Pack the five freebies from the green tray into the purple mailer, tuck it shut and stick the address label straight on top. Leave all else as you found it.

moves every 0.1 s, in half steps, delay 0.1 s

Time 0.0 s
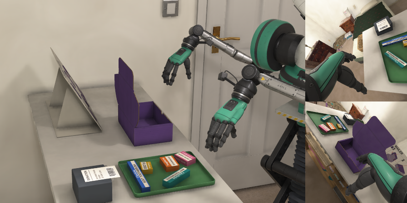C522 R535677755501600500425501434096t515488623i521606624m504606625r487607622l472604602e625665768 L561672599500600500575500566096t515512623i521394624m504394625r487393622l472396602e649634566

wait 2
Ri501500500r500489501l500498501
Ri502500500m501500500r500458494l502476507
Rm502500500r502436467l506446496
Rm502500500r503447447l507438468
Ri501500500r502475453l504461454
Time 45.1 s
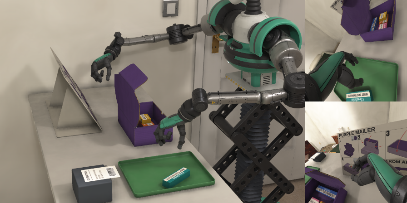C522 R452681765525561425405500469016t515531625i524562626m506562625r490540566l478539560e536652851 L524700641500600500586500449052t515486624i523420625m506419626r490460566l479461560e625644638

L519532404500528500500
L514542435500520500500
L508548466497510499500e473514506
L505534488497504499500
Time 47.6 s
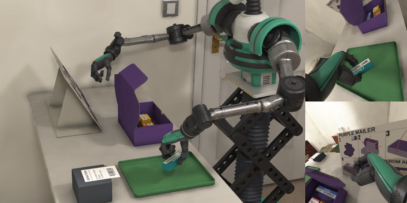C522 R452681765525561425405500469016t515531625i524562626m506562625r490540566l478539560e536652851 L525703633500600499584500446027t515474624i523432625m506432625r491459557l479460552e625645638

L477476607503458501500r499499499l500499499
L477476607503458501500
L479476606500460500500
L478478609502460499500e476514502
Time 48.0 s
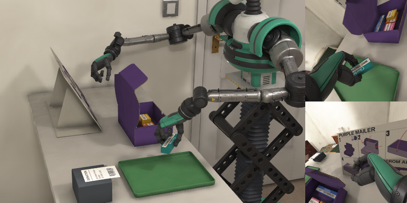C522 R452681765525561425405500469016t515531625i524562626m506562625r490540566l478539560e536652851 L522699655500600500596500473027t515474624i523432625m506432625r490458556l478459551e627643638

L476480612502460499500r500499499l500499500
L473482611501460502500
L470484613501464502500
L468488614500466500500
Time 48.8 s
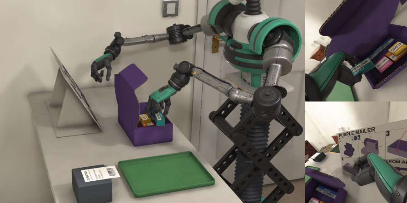C522 R452681765525561425405500469016t515531625i524562626m506562625r490540566l478539560e535652852 L511694700500600500598500520027t515474624i523432625m506432625r490457556l478458551e597663653

L476520580499482498500e437524559
L484522548500490500500
L494516522
hold
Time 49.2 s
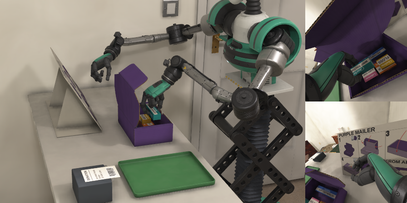C522 R452681765525561425405500469016t515531625i524562626m506562625r490540566l478539560e536652851 L507697715500600500595500531027t515474624i523432625m506432625r490457556l478458551e589667662

L502498499500500500500
hold
hold
R506514483t500503500i500496500m500498500 L501524502
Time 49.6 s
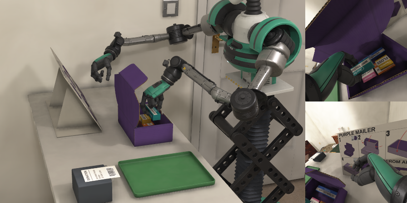C522 R452681765525561425405500469016t515531625i524562626m506562625r490540566l478539560e536652851 L507697715500600500595500532027t515474624i523432625m506432625r490457556l478458551e589667662

R514528464t500506500i500494500m500495500 L503548501
R525530451500498500500i500494500 L503566501
R528516457t500505500i500494500m500495500 L502564499
R523506471t500505500i500494500m500495500 L503554501
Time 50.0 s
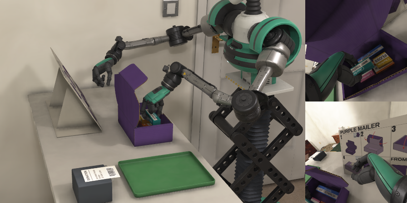C522 R455685758525561425405500468006t515536625i524557626m506558625r490540566l478539560e535655849 L507707715500600500595499531027t515474624i523432625m506432625r490457556l478458551e592670663

R515502487t500505500i500494500m500495500 L502538499
R510500497t500505500m500495500 L500528500
Rt500505498i499496498m500498499 L500524500
R503500501t501513495i498493497m499494497r500500498l501500498 L500516500
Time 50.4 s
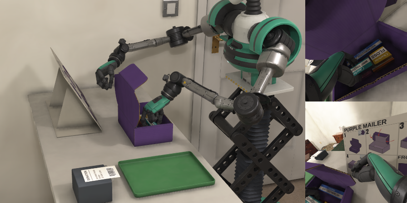C522 R458686755525561425405500468000t515541625i524551626m506552625r490540566l478539560e536655850 L507714715500600500595500531027t515474624i523432625m506432625r490457556l478458551e593672664

Rt502522491i497490495m499490495r500500497
Rt502515494i498493497m499493497l501501497
Rt501505499i499497499m500498500r500500497l501501497
Rt500501500i499498500m500499500r500500497
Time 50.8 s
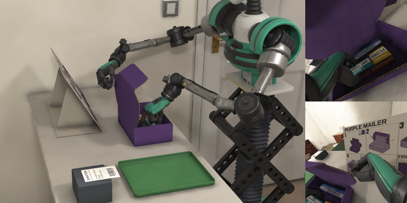C522 R458686755525561425405500468000t515545623i524550625m506551625r490540564l479539557e536655850 L507714715499600500595500531027t515474624i523433624m506432624r490457556l478458551e593672664

Ri499498500m500500499r500500497l500500498
Rt500502499i499498499m500500499r500501498l500501498
R497500499l500500499
Rm500499500r500501500l500500501
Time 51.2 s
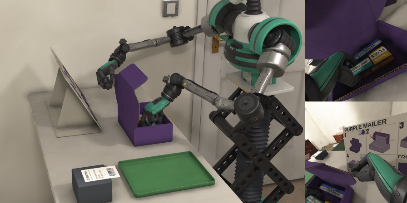C522 R458686755525561425405500468000t514543624i524550625m506552625r490540560l479540554e536655850 L507715715499600500595500531027t515474624i523433624m506432624r490457556l478458551e593672664

hold
Rl500500501 Lt501486496i500505499m500505499
Rm500499500
hold
Ri501501500
Rt501503498
Rr500500501
Ri500502500l501500501
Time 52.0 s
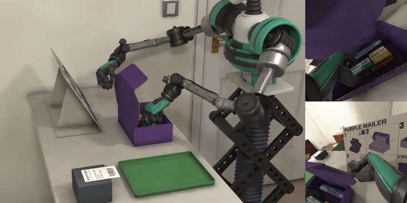C522 R458686755525561425405500468000t514541624i524548625m506551625r490541561l478540555e536655850 L507715715499600500595500532027t515474624i524432625m506432625r490457556l478458551e593672664

Rm500499499l501500500
R511500508r500500499e505490518
R531502519 L503512501e497498499
R549504523 L503514501
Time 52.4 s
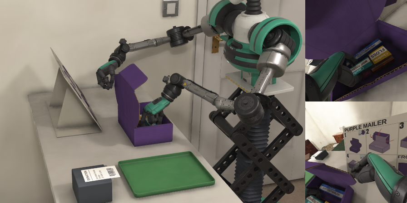C522 R459686756525561425405500468000t514541623i523548625m506550624r490541561l479540555e537653853 L507715715500600500595500532027t515474624i524432625m506432625r490457556l478458551e593672664

R558506518
R561506507i501502500
R559506494t501503499
R554504479
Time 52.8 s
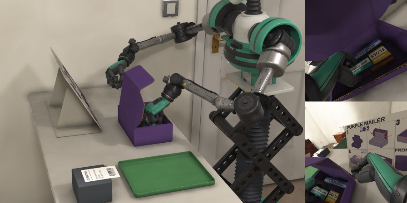C522 R471687759525562425405500468000t514542623i523548625m506551624r490541561l479540555e543651862 L507715715500600500595500532027t515474623i524432625m506432625r490457556l478458551e593672664

R548500464t501509497i500499499m500496498
R539496451t503519492i498494497m500491496r500501499l500500499
R528492443t503523490i498492496m499489495r500501498l500501498
R515492441t503524489i497492495m499490494r500501498 Lt503486497
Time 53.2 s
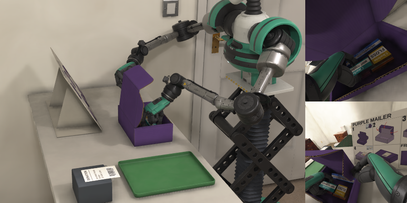C522 R480687752525562425405500468000t514543623i523547624m507550624r490541560l479540555e542651861 L507715715500600500595500532027t515474623i524432625m506432625r490457556l478458551e593672664

R506494446t504524489i497492496m499490494r500501497l500501498
R499498462t504524488m500489493l500501498
R496498481i497491495r499501498
Rt503524489i496489495r499501498
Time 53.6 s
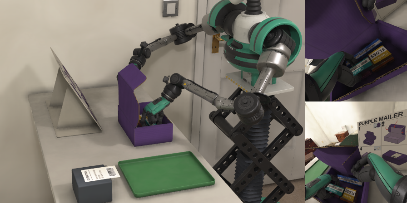C522 R481686743525561425405500468000t515546622i524548625m508550625r490542557l478542552e540653856 L507715715500600500595500531027t515474623i524432625m506432625r490457556l478458551e593672664

Rt502518491i496492496m497491495r499501498l500501498
Rt501509496i497497499m497496498r500501498
R497500499t500500499i498502500m498500500r500501498 Lt502491498i499504499m500504499
R493500504t501497500i500502501m500501501r500501500l500499500 L500510500t500498500i500501500m500501500
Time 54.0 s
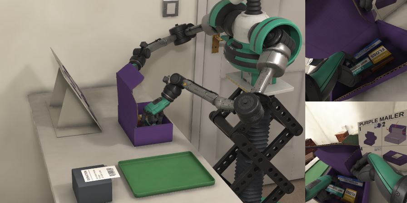C522 R481686743525561425405500468000t514546622i525548625m505551625r490543555l478543550e540653856 L507715715499600500595500531027t515474623i524432625m506432625r490457556l478458551e593672664

R491500512r500499502l501498502 L500506500t500501500i500499500m500499500
R492502523r500498504l501498503 L502502499t500502500i500499500m500499500
R497504531r500498504l501499503 L502488499t500502500i500498500m500498500
R506504536l501499503 L502458499t500502500i500497500m500497500
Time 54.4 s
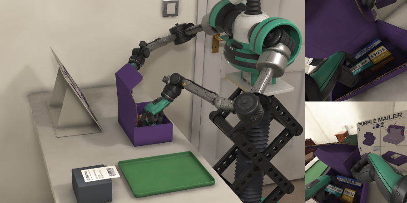C522 R480686746525561425405500468000t514544622i524549625m505552626r490542558l478541552e541652859 L507715715500600500595500531031t515476624i524430625m506431625r490457556l478458551e593672663

R523506533505500502500r500500502 L502430495506498503500t500507500i500493500m500492500r500501502l500501501
R557512528516500505500m500499499r500500501 L506416483518500508500t500509500i500492500m500491500r500503503l501502505
R581518518525500509500 L511418466531500510500t500508501r500502506l500501503
R582522502531500510500 L515432450536500512500i500496501r500501504l501502505e562470442
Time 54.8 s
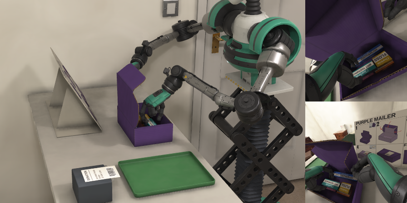C522 R487688753523567430405500468000t515544622i525550626m505551625r490542560l479540554e546648865 L507701713497600508595500532046t515483624i524423625m506422625r490459558l478459553e596668658

R561522486532500512500m501499500e497504495 L518448435537500513500l501501504
R535522473532498512500t501501500 L522466421537500513500r500500502
R519522464532498512500 L523476411537500513500r500500502l501501502
R511524459532500512500 L526482407537500513500r500500502l500500502
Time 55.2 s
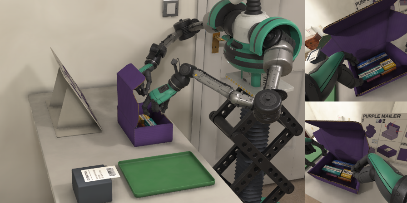C522 R497693750518582446405500468000t515543622i525550626m506551625r490542560l479540554e543651861 L511692701489594534595500532051t515486625i524420626m506420625r490460562l479461558e614660646

R509522456532500512500 L525482406536500514500r500500502
R509522456532500512500 L526484407536500514500r500500502
R509524458532500512500 L517484408536500512500r500500502
R508526461532500512500 L493486410535500513500
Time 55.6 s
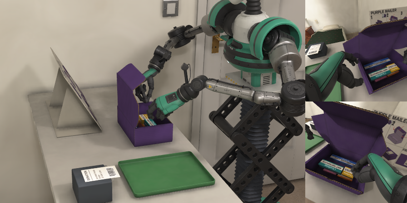C522 R499698742511593466405500468000t515544623i525550626m506551625r490542560l479540555e536658848 L515688683481581556595500532051t515486625i524420626m506420625r490460565l478461560e631647639

R505528468528500509500m500499499 L461488419532500512500
R502528478520500507500i499499499 L428496437523500508500
R498526488513500507500 L405500457516500505500
R496524493510500506500 L394504470512500505500
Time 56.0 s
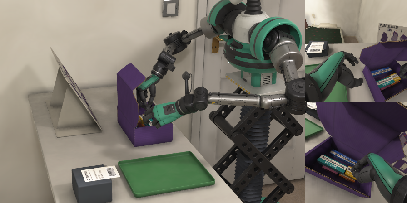C522 R499704737506598483405500468000t515544623i525550625m506551625r490542560l479540555e533661837 L505686668477567570595500531051t515486625i524420626m506420625r490460566l479461560e621656642

R496522493509500504500i500499500e492502477 L397504480509500504500
R497526495508500502500 L408504499506500503500
R497526495505500502500 L421504519
R501526497 L443502537502498499500e447500520
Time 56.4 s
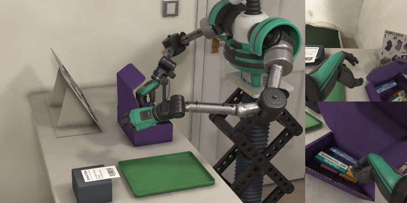C522 R498709736504599489405500468000t515544623i525551626m506551625r490542560l479540555e532662834 L485686665476562575595500531051t515486625i524420626m506420625r490460566l479461560e602662650

R502520499 L464500543500498500500e470498512
R504516503 L483500528
R504516503502500499500
hold
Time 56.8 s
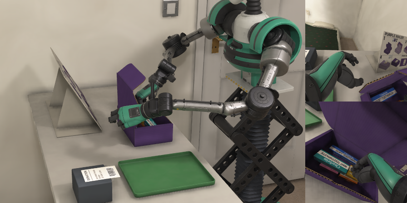C522 R498711735503599489405499468000t515543623i525550626m506550623r490542560l479540555e532662833 L479686672475561575595500532051t515486625i524420626m506420625r490460566l479461560e598662652

hold
hold
hold
Ri499499499 L525500507
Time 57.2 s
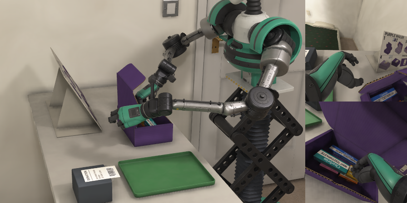C522 R498711735502599489405499468000t515543623i525550625m506549623r490542560l479540555e532662833 L479686672475562575595500532051t515486625i524420626m506420625r490460566l479461560e598662652

R504518503 L549500514
R504518503t501501499m500502502 L564500524
L558500534
Rt501506498i499497499m500500501r500500501 L544502549
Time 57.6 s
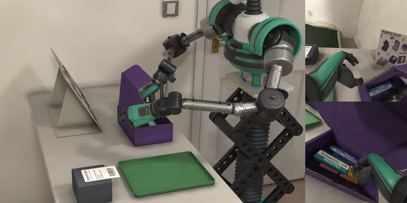C522 R498711735502599489405499468000t515542622i524550625m506549623r490542560l479540555e532662833 L490686676474562574595500532049t514484625i524420626m506420625r490460566l479461560e610662648

Rt502516494i497492497m499495498r500499500 L525502561t501502500
Rt503526488i496487494m499491495r500500498l500501499 L504498569t502504500
Rl500501498 L486496570t503505500
Rt504523489i496489495r500501497 L469494563t504505500
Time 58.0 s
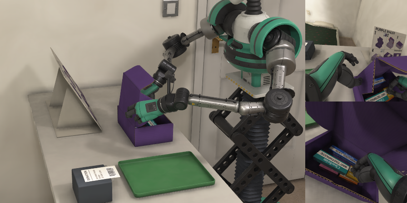C522 R498711735502599489405499468000t515556618i525545623m504544621r490541559l478541554e532662833 L493686688475562575595500532050t512485624i524420626m506420625r490460566l479461560e612662647

Rt503512494i496494497m501496498l500501498 L465494552t504504500
Rt502505498i497496498m501500500r500501497l500501498 L475496533500498500500
Rt501497503i498500500m501503503l500501498 Lt504501501
Rt501489506i500503501m502507505r500501498l500501498 Lt504500501
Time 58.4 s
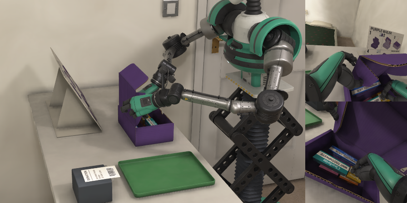C522 R498711735503599489405499468000t515559617i524545623m505542620r490543556l478542551e532662833 L489685695475562575595500532054t514489624i524420626m506420625r490460566l479461560e607664650

Rt499486507i501504501m501508505 Lt504499501
Rt498487506i501504500r500500501l501499501 L496500500t503498500
R502510503t497486506i502504501m500509504 L502500495t503497500
R503490505499500498500t497477506i504511503m501518505r500498503l501498502 L524506477t503497500e529486482
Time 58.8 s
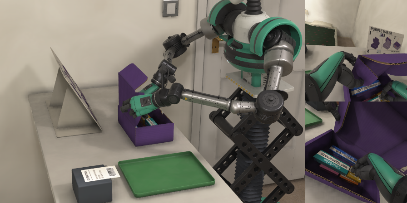C522 R498711735503599489405499468000t516558619i524547622m505543621r490543556l478541551e532662833 L489685694474561575595500532053t516489625i524420626m506420625r490460566l479461560e607664650

R508466509496500497500t497465506i504525504m500529505r500498506l500499504 L543510462500498500500t502497500
R522442519483500494500t496453506i503533503m500538505r500498508l501498507 L538508458t501497500
R535432533470498487500t495456506i502531502m500532504l500499506 L522504465t499497500
R537438546463496484500t498477500m500517500r500500504 L509500472500502500500
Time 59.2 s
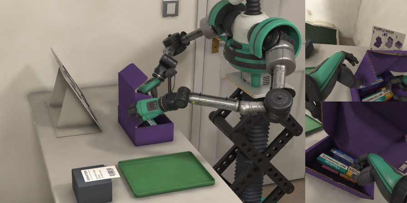C522 R502702738507597479405500468044t513518625i528577626m505578626r490540564l479539557e534660842 L495687687474561574594500533051t518486625i524420626m506420625r490460566l479461560e615661646

R528444553463494484500t500492499i498506499m500506499r500500502l500500502e538458605 L505498476499504503500t498499500
R509456569465490483500i498502500 L502490483500510509500t498501500
R491466581464486481500t501499500i498501500m501500500 L498482488499516514500
R479474590466484480500t501500500i498500500 L496478493499518514500
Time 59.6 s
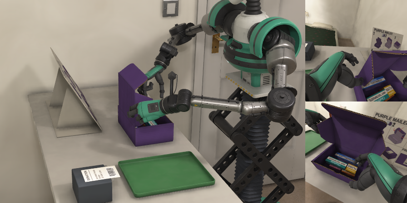C522 R506692750519588457408501462058t513511624i526583626m505584625r490540566l479539559e544649863 L495685683475560576596505527050t515485625i524420626m506420625r490460566l479461560e615661646

R473476591467484482500t501500500 L494476494499518514500
R471478583469486485500m500499500 L495478496499518514500
R470480574473488488500t501500500 L495482496501516513500
R464478559473486492500t501501500i499499500 L495482496501514513500
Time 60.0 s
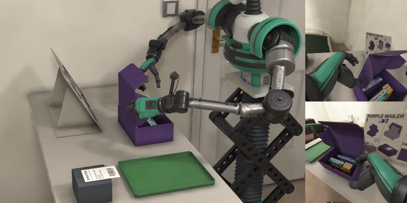C522 R502687766533575442412501452057t514511624i525583625m506583625r490540566l479539559e554636875 L495680682479558578598515515050t515486625i524420626m506420625r490460566l479461560e612663648

R448472538470482501500t501501500 L495482496501516513500
R432466513468480509500 L496480497498516513500
R422464489469480515500 L495482498498514513500
R419464474472480520500 L495482498500514512500
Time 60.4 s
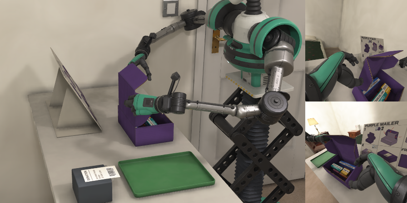C522 R490681770538563432420486442056t514511624i524582625m506583625r490540566l479539559e552642873 L494676682482557580597524504050t515486625i524420626m506420625r490460566l479461560e609665650

R418464468473480525500 L496484497501514511500
R418466461474482524500 L496484497500512509500
R420470448479484519500 L497486499499510510500
R431476438485488513500 L496490500499508507500
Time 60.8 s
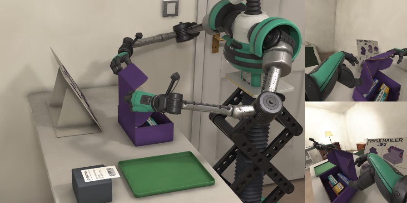C522 R473674763538557427432464436056t514511624i524582625m506583625r490540566l479539559e541654857 L493673681485556582595531496050t515486625i524420626m506420625r490460566l479461560e605666652

R451488438492494509500
R473498451497500504500
R490500474
hold
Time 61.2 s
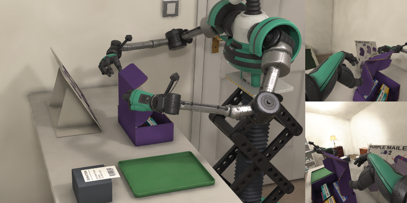C522 R466672753538555426435459436056t514511624i524582625m506583625r490540566l479539559e534657845 L492673681486555582594532494050t515486625i524420626m506420625r490460566l479461560e603666652

hold
hold
hold
hold
hold
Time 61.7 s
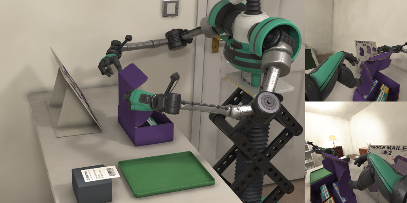C522 R466672753538555426435459436056t514511624i524582625m506583625r490540566l479539559e534657845 L493673681486555582594532494050t515486625i524420626m506420625r490460566l479461560e604666652

R503498501 L500498500
hold
R501500502
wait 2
R510498476 L494500522
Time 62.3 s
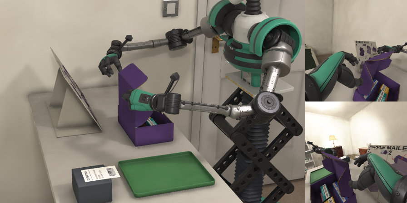C522 R466672753538555426435459436056t514511624i524582625m506583625r490540566l479539559e535657846 L492673681486555582594532494050t515486625i524420626m506420625r490460566l479461560e603666652

R523498455502500499500 L489500545
R539498451500498500500 L495500560
R545500466497500506500 L508502555498500505500
R550506488491500517500t501500500 L528506542495500516500e538516499
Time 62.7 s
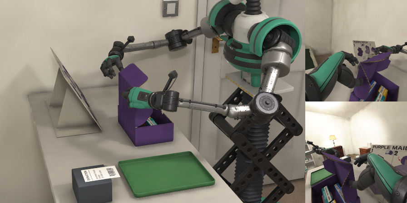C522 R471672745538556426435459436056t514511624i524582625m506583625r490540566l479539559e535659845 L491673690486555582594533494051t514486625i524420626m506420625r490460566l479461560e604668654

R552510507486498524500 L542512527492500527500
R549518518483498530500 L548518519490502535500
R545522518482498533500t502500500e547536522 L544522517489502538500
R541528516481496536500e546540513 L541528516490504540500t501500500
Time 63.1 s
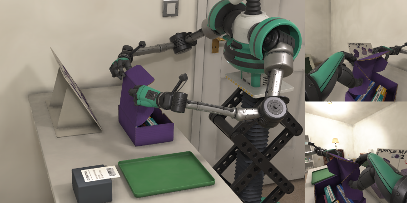C522 R480675746528555421445442440056t515511624i524582625m506583625r490540566l479539559e544665851 L499675695475556579586550491051t514486625i524420626m506420625r490460566l479461560e615674656

R540530514481494536500 L538530515490504540500
R537534513481494536500 L536536514490504540500i500501499
R535534513481494536500 L535536513489504538500
R534540511481494536500 L533540514489506538500i500502499
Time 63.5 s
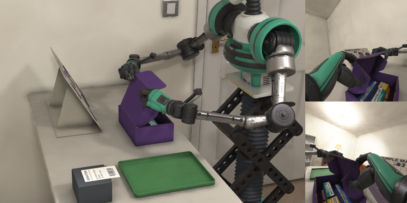C522 R488680749517551416464424446057t516511624i524583625m506583625r490540566l479539559e554674851 L506681697461552576568571486052t515486625i524419625m506420625r490460566l479461560e623683665

R531542510484494537500 L530542513489506538500
R528544509489494534500t499500500i500498500 L529544511486508533500t500500499i499503500
R526542510495492528500t499500501e517514493 L526542510484510525500i499503500
R522534511504492519500i500499500 L522532506483510510500i499504500
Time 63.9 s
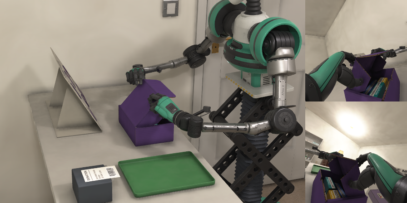C522 R494689751508547412486413452056t516511624i524582625m506583625r490540566l479539559e560680848 L512689699452548574548584476052t515486624i524418625m506420625r490460566l479461560e626688673

R515522510512494509500 L515520503483508498500
R507510505511496503500i500501500 L509508500487504493500
Ri500499500 L503502501t501500501i500504501
Rt501507499i500495500m500496500r500500499l500500499 Lt500500501
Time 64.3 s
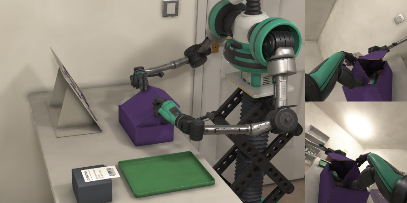C522 R497693753509552415494415447056t515511625i524582625m506583625r490540566l479539559e560679850 L515693700455554571546582466052t515486624i523419625m506420625r490460566l479461560e627687671

R500500500t501514498i499492499m500493499r500500497l500500497 Li500505501
Rt501518497i499490499m500490498l501500497 Li500504500
Rt501511498i499493499m500495499r500500497
Rt500507499i500492500m500494500r500500497l501501498
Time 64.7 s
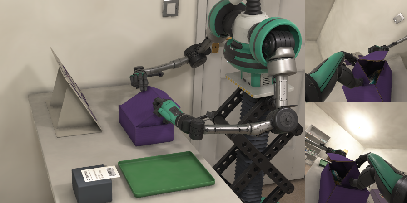C522 R496693753509552415494415447037t515524623i523576625m506575624r490540563l479539557e560679850 L515693700455555571546582466051t515486625i523422626m506420625r490460566l479461560e627687671

Rt500499501i500494500m500498501l500500498 Li500502499
Rt500498501r500500497l500500498 Li500501499
Ri500495500m500499501l500501498
Rl500501499 Li500498500
